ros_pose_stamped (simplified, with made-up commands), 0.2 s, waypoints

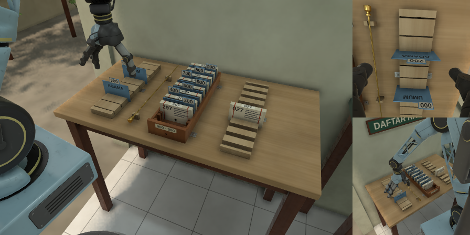R 569 199 159, 0 0 -100, -13 99 0, 140, tips 0 -82 176, 30 124 157, 0 81 178, -30 124 157. Base. Camera -18 -456 613, 65 41 -64, 52 -85 -2
pose: {position: {x: 0.5689, y: 0.1991, z: 0.1591}, orientation: {x: -0.067, y: 0.998, z: -0.002, w: 0.001}}
gripper: {position: 0.1396}
thumb: {thumb_x: 0.0000, thumb_y: -0.0822, thumb_z: 0.1761}
index: {index_x: 0.0303, index_y: 0.1243, index_z: 0.1572}
middle: {middle_x: 0.0000, middle_y: 0.0806, middle_z: 0.1783}
ring: {ring_x: -0.0303, ring_y: 0.1243, ring_z: 0.1574}
base: {forward: 0.0000, left: 0.0000, turn_left: 0.000}

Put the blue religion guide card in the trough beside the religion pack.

pose: {position: {x: 0.5692, y: 0.2157, z: 0.1459}, orientation: {x: -0.067, y: 0.998, z: -0.002, w: 0.001}}
gripper: {position: 0.1391}
thumb: {thumb_x: 0.0000, thumb_y: -0.0819, thumb_z: 0.1764}
index: {index_x: 0.0303, index_y: 0.1239, index_z: 0.1574}
middle: {middle_x: 0.0000, middle_y: 0.0798, middle_z: 0.1783}
ring: {ring_x: -0.0303, ring_y: 0.1249, ring_z: 0.1570}
base: {forward: 0.0001, left: 0.0000, turn_left: 0.000}
